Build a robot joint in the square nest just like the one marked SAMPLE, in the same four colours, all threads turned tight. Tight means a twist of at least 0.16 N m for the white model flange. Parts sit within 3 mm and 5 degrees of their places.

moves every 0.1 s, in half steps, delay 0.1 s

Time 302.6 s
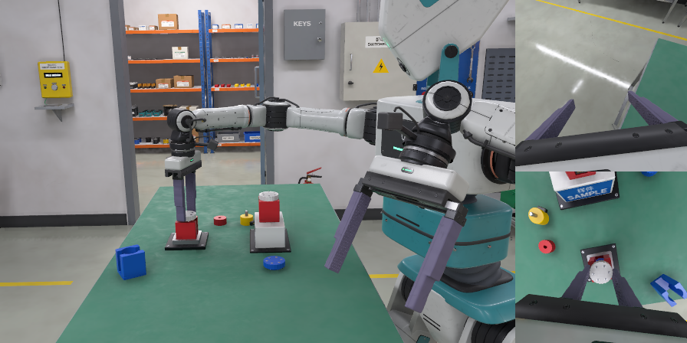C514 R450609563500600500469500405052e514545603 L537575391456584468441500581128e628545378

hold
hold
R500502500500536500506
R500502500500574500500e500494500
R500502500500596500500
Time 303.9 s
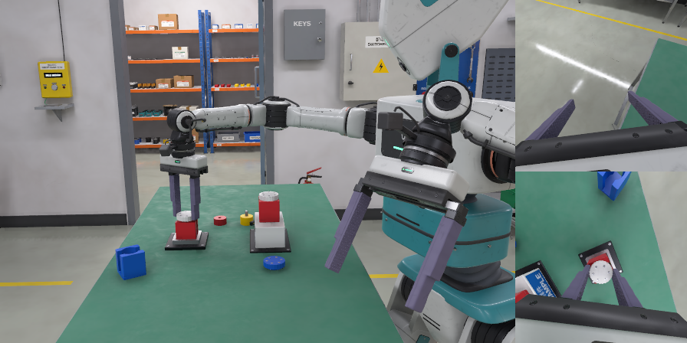C514 R450610563500600500420500560053e514544603 L537575391456584468441500581128e628545378

R500502500500616500500
R500502500500616500500
R500502500500616500500e502496501
R500502500500614500500
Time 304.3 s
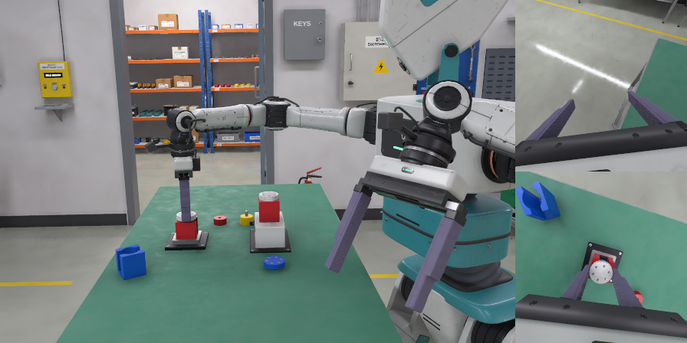C514 R450610563500600500496500600053e514544603 L537575391456584468441500581128e628545378

R501502498500614500500
R501502498500616500500
R500502500500616500500
R500502500500614500500e502496501
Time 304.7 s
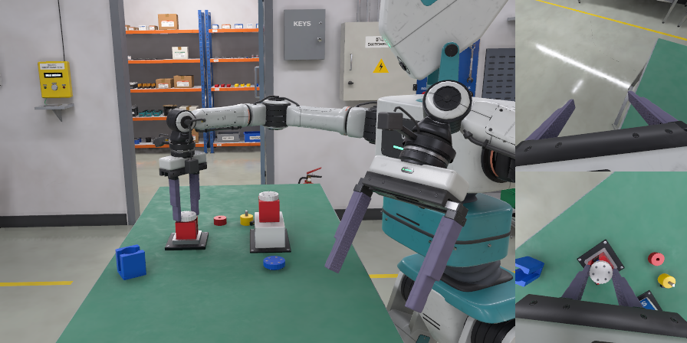C514 R450610563500600500574500567053e514544603 L537575391456584468441500581128e628544378

R500502500500614500500
R500502500500616500500
R500502500500614500500
R500502500500600500500
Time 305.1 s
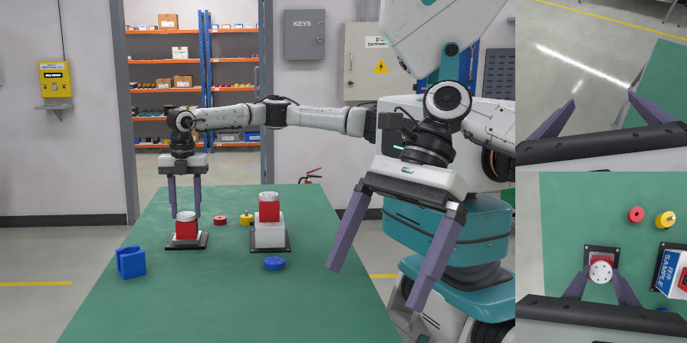C514 R450610563500600500599500486053e514543603 L537575391456584468441500581128e628544378

R500502500500578500511
R500502500500544500500
R500502500500516500500
hold
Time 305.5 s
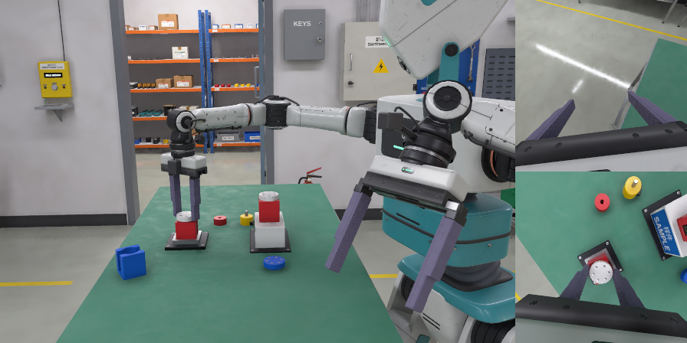C514 R450610563500600500581500442064e514543603 L537575391456584468441500581128e628544378

R500498500500494500500e499492497
R500498500500466500500
R498498499500434500500
R500500500500410500500
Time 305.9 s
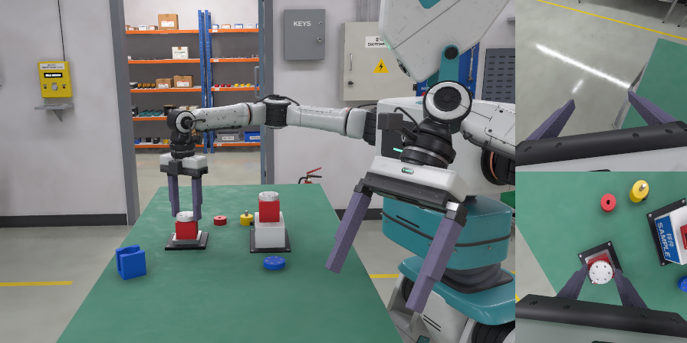C514 R450610563500600500590500457064e514543603 L537575391457584468441500581128e628545378

R500500500500398500500
R500500500500392500500
R500500500500390500500
R500500500500390500500
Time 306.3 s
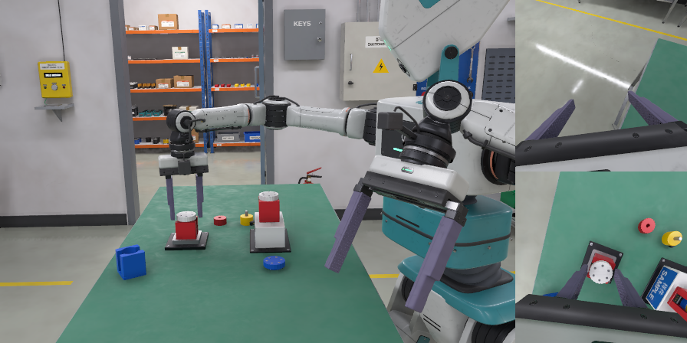C514 R450610563501600500594499533064e514543602 L537575391456584468441500581128e628545378

R500500500499392502500e499494502
R500500500499392502500
R500498500500390500500
R500502500500390500500
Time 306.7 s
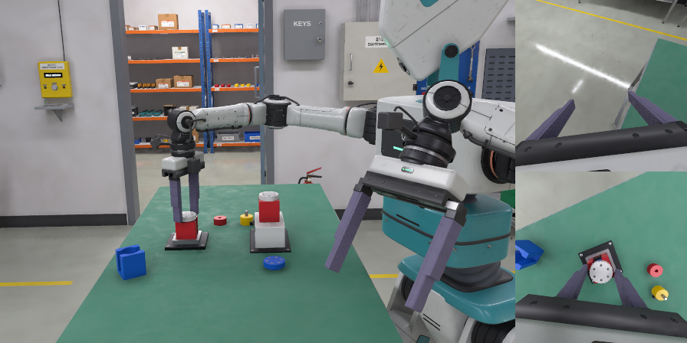C514 R450610563500600500539500592064e514543603 L537575391456584468441500581128e628545378

R498500499500392500500
R499500502500392500500
R500500500500392500500
R500500500500392500500
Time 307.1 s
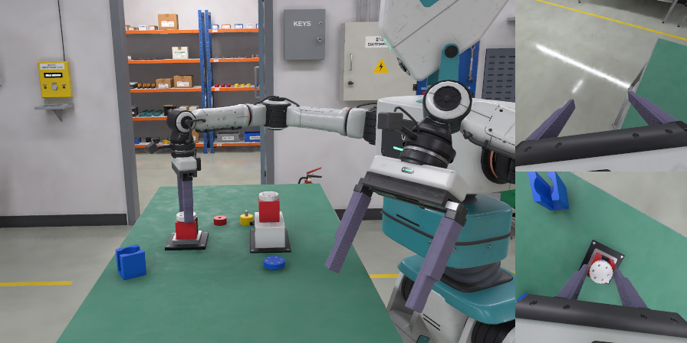C514 R450610563500600500458500591064e514544603 L537575391456584468441500581128e628545378

R500500500500390500500
R500500500500390500500
R500500500500392500500e500496500
R500500500500392500500
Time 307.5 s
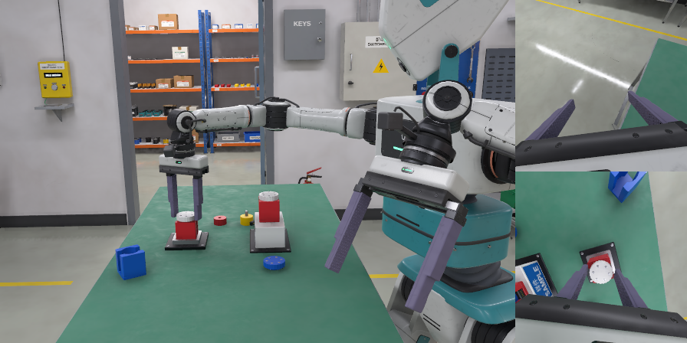C514 R450610563500600500405500530064e514545603 L537575391456584468441500581128e628545378

R500500500500390500500
R500502500500390500500
R500500500500394500500
R500500500502408501500
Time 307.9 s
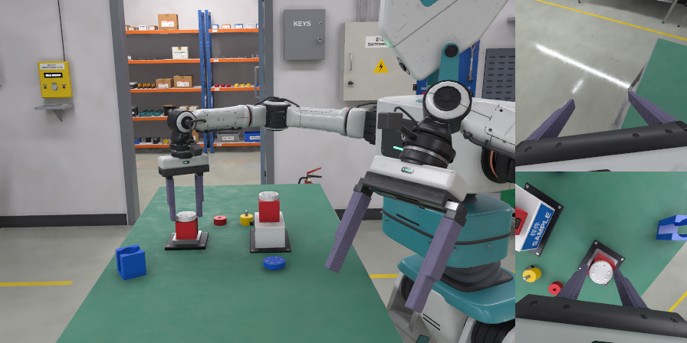C514 R450610563500600500414500449064e514544603 L537575391456584468441500581128e628545378

R500500500502426501496
R500500500501458498500
hold
R500500500500498500496
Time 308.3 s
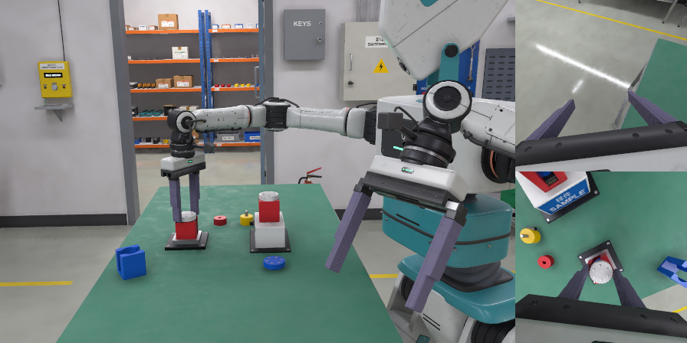C514 R450610563500600500444500417060e514545603 L537575391456584468441500581128e628545378

hold
R500500500500502500496
R500500500
R500500500500500500496
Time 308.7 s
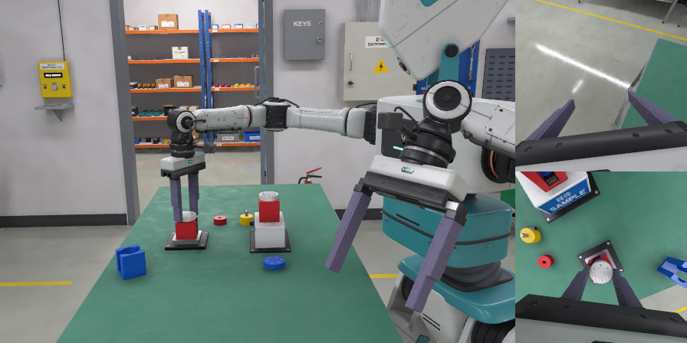C514 R450610563500600500444500417053e514545603 L537575391456584468441500581128e628545378

hold
hold
R500500500500506500500
R500500500500534500500
R500500500500566500500
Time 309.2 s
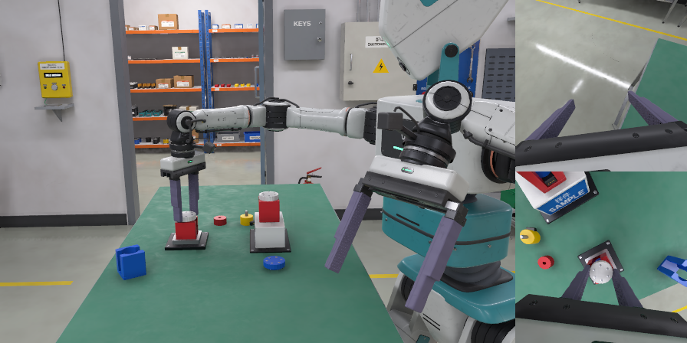C514 R450610563500600500440500420053e514545603 L537575391456584468441500581128e628545378

R500500500500588500500e503494502
R500500500500602500500
R500500500500608500500
R500500500499610502500
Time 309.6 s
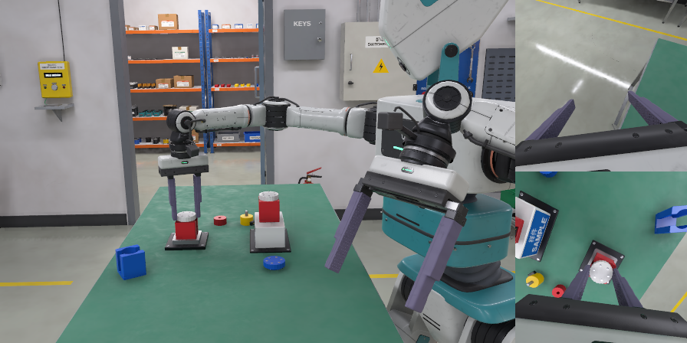C514 R450610563500600500403500477053e513544603 L537575391456584468441500581128e628545378

R500500500499610502500
R500500500500608500500
R500500500500608500500e502496501
R500500500499610502500
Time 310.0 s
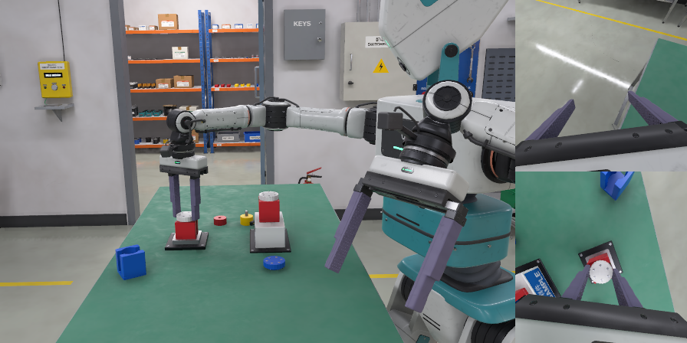C514 R450610563500600500418500557053e513545603 L537575391456584468441500581128e628545378

R500500500499610502500
R500500500500608500500
R500500500500608500500
R500500500500610500500e499492497
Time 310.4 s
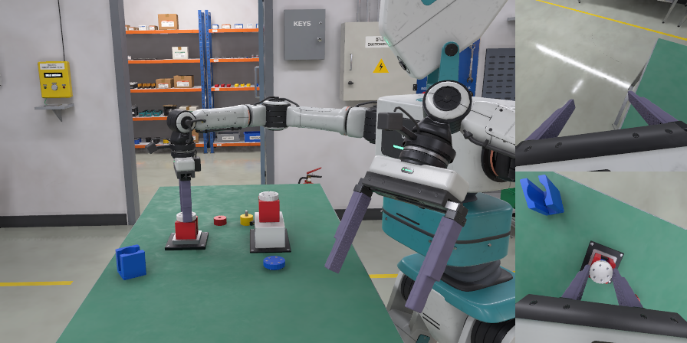C514 R450610563500600500487500599053e514544603 L537575391457584468441500581128e628544378

R500500500500610500500
R500500500500610500500
R500500500500610500500
R500500500500608500500
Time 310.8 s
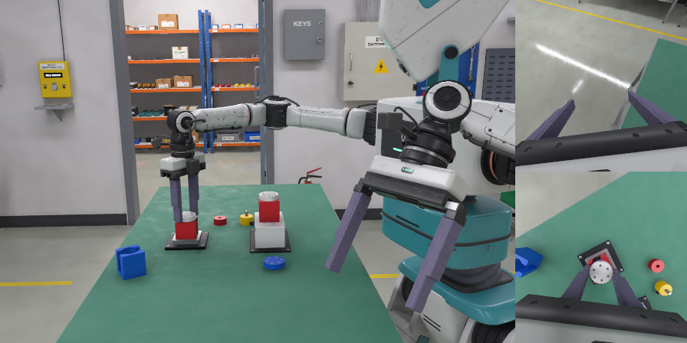C514 R450610563500600500565500576053e514543603 L537575391457584468441500581128e628545378

R500500500502608501500
R500500500502610501500
R500500500500610500500
R500500500500606500500
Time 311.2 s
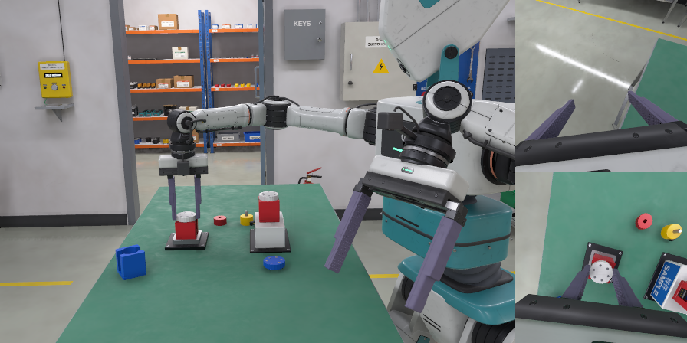C514 R450610563500600500600500503053e514543603 L537575391456584468441500581128e628545378

R500500500500594500500e502494501
R500500500500576500500
R502500501500544500500
hold
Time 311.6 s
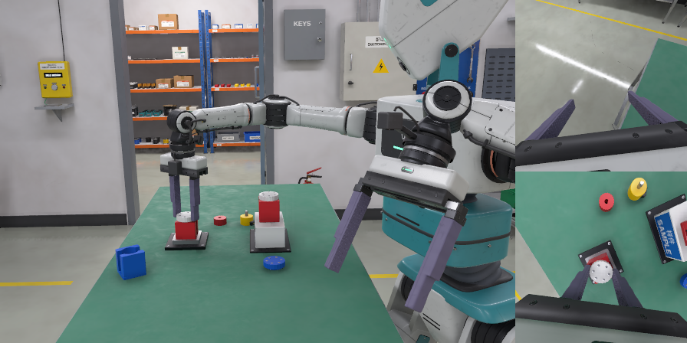C514 R450610563500600500583501444053e514543603 L537575391456584468441500581128e628545378

hold
R502500501500504500496
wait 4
R502500501500504500518
hold
hold
hold
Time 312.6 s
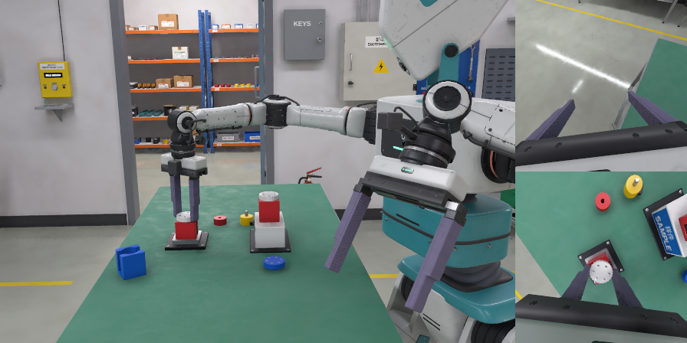C514 R450610563499600500582501442053e514543603 L537575391456584468441500581128e628545378

hold
hold
hold
hold
R500486500
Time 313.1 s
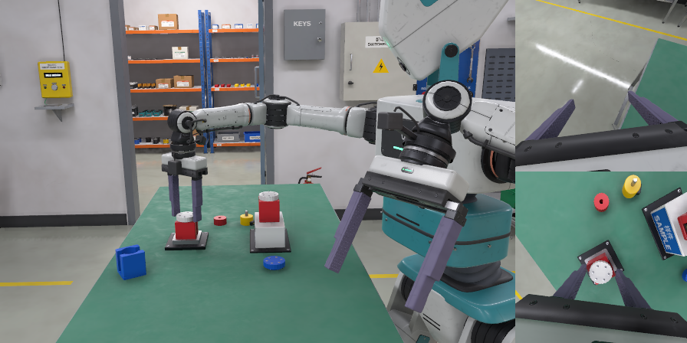C514 R450610563499600500581501441071e514543603 L537575391456584468441500581128e628545378

R500466500500498500540
R501438503499496502540
R501416505501492505540
R504414514504482514540
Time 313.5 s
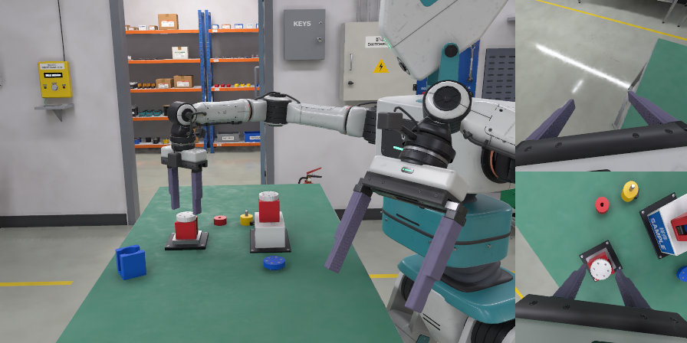C514 R450603563499600500582501442071e514540603 L537575391457584468441500581128e628545378

R505426519504470521540
R509446528508460530540
R509466536513452538521
R510482538516448540500
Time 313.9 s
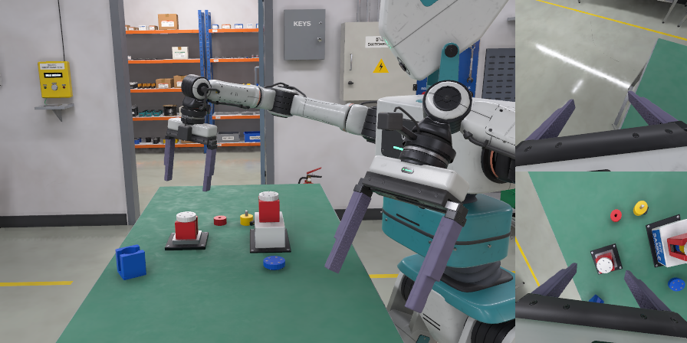C514 R451587568482598502591517461125e520536613 L537575391456584468441500581128e628545378

R510494538522448538500
R510500534524454535500
R510502527522462529500
R508506518516476521500
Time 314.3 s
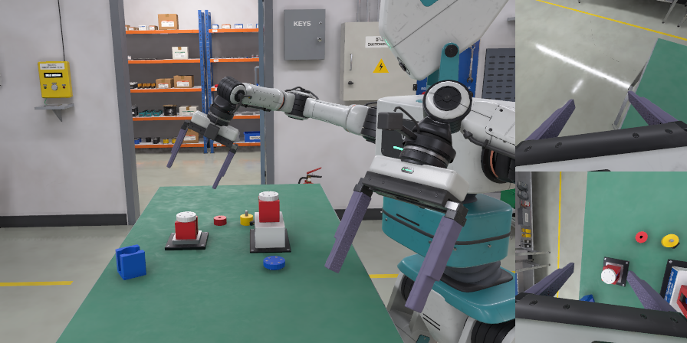C514 R453584576452588504588548502128e534541628 L537575391456584468441500581128e628545378

R506510510508486510500
R501506505504494505500
R499502502
hold
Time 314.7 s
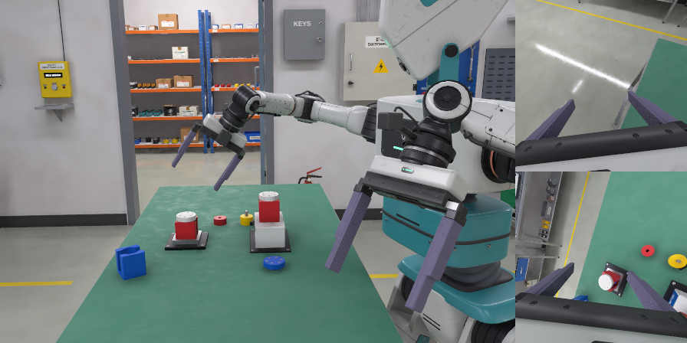C514 R454585579442582504581556518128e540544633 L537575391456584468441500581128e628545378

hold
hold
hold
hold
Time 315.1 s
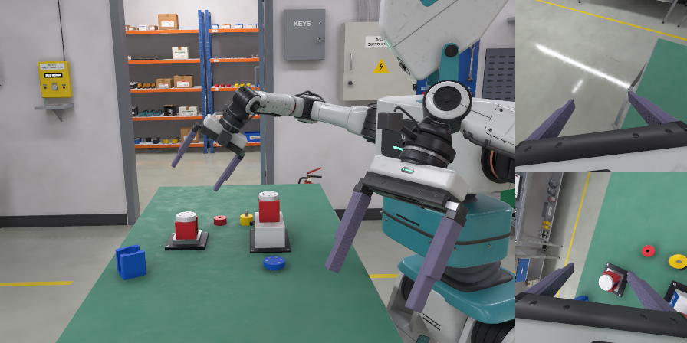C514 R454585579442582505581556517128e540544633 L537575391456584468441500581128e628545378

hold
hold
hold
hold
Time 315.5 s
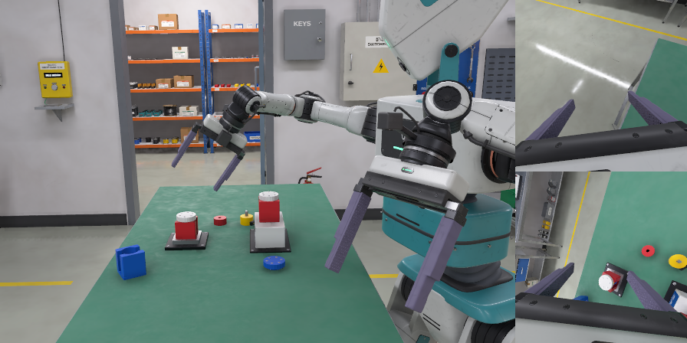C514 R454585579442582505581556517128e540544633 L537575391456584468441500581128e628545378

done
